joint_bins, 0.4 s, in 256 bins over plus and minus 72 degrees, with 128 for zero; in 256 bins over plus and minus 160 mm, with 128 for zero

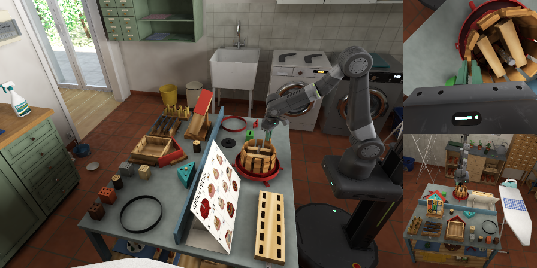R joints 5 31 93 0 57 -148, 501 -108 180, 0 0 -100, 61 79 0, 7. Torso joints 467. Base. Camera 720 960 979, 12 -80 -59, -99 -12 -4

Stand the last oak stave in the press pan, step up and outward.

128 130 129 128 125 128 0 128 128 128 128
